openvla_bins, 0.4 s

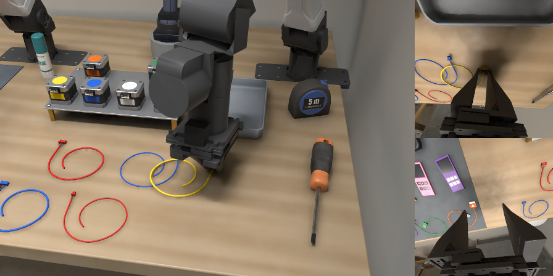R -439 -73 654, 4 76 65, 98 9 -18, 75. L 10 40 666, -5 86 50, 93 22 -28, 20. Camera 463, -1 -78 -63

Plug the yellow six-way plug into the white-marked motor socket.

128 128 128 128 128 128 255 129 128 128 127 128 128 39
